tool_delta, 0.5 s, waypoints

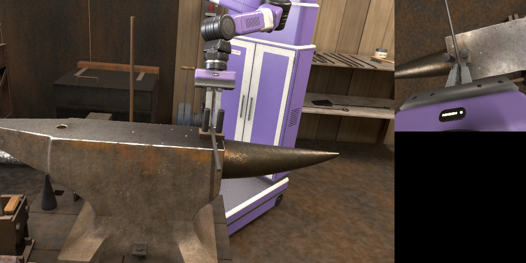R 69 341 926, 1 93 -37, -100 0 -2, 9. Camera 713, 3 37 93, 100 -8 0

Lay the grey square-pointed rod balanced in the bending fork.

R500500500499500501541
